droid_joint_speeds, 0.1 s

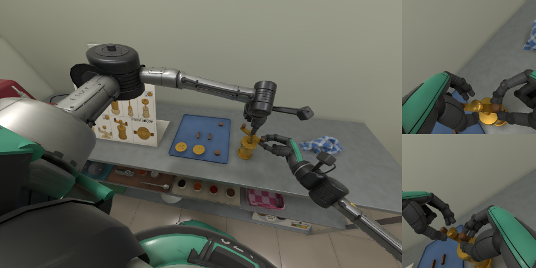R joints 21 55 -50 116 -15 -14 144, 476 -58 148, 24 92 -30, 97 -25 1, 11, tips 15 33 124, 24 58 125, 6 59 126, -10 43 55, -22 42 51. L joints 94 25 -99 104 51 -75 86, 502 -10 179, 0 -1 -100, -100 2 0, 31, tips 15 -24 125, 24 -69 126, 7 -70 125, -10 -40 66, -22 -39 60. Torso joints 307. Base. Head 23 46. Camera 102 32 559, 59 27 -76, 39 -92 -3

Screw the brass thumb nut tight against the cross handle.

[-0.02, -0.01, 0.01, -0.01, -0.02, 0.01, 0.00, 1.00, 0.000, 0.000, 0.000, 0.000, 0.000, 0.000, 0.000, 0.000, 0.000, 0.000, 0.000, 0.000, 0.000, 0.000, 0.000, -0.14, -0.70, 0.10, -0.75, 0.32, -1.19, 1.56, 0.68, 0.000, 0.000, 0.000, 0.000, 0.000, 0.000, 0.000, 0.000, 0.000, 0.000, 0.000, 0.000, 0.000, 0.000, 0.000, 0.005, 0.000, 0.000, 0.00, 0.00, 0.00]
